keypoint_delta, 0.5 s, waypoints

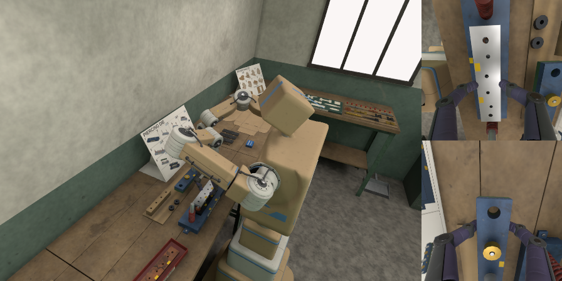R 17 882 1110, 1 100 1, 89 0 -45, 42, tips 0 -28 145, 0 31 146. L 33 841 844, -1 100 0, -90 -1 44, 36, tips 0 21 145, 0 -32 145. Base. Camera 938, 4 55 84, 100 -7 0

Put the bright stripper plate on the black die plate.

R500499500513501494487501507t500541479i500443463 L499510499515501495489500508t500461477i500556468 B500500500
